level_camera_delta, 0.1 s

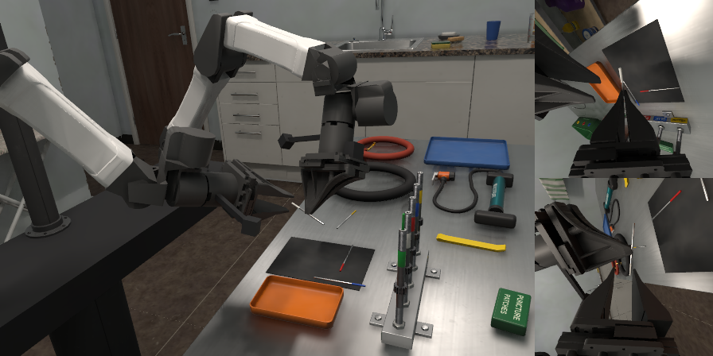R 2 336 679, 77 34 54, -37 93 -5, 26. L 44 354 687, -19 86 -47, 69 46 56, 2. Camera 449, -3 39 92, 100 8 0

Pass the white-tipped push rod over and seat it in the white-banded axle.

R494503508497497498499 L503495496500493504498
